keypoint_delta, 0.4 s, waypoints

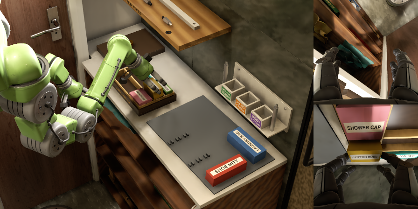R -23 1261 1499, 47 84 28, -52 0 85, 70, tips 18 -45 147, 18 42 147, -18 36 146, -18 -35 147. L -307 1382 1498, 32 93 19, -93 27 24, 126, tips 18 74 147, 18 -74 147, -18 -74 147, -18 74 147. Base. Camera 2152, -1 68 74, 100 1 0

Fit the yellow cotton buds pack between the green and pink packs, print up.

R514510509474513500489514475t500503500i500495500m500503500r500499500 L500500500500500500500500500 B500500500
